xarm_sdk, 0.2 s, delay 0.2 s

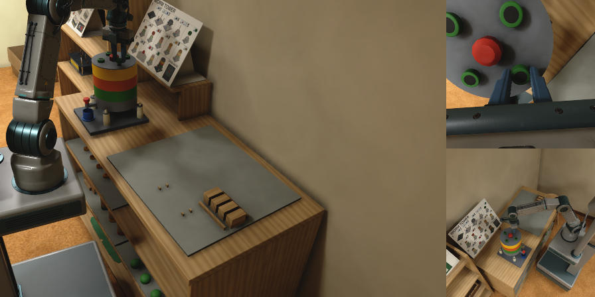R 439 380 300, 0 0 -100, 74 -68 0, 26. Camera 21 -1099 942, 45 69 -57, 87 -48 11
arm.set_servo_cartesian([438.9, 380.4, 300.1, 179.8, -0.2, 47.4])
arm.set_gripper_position(200)

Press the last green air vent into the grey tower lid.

arm.set_servo_cartesian([437.4, 379.2, 290.4, 179.8, -0.2, 47.4])
arm.set_gripper_position(108)
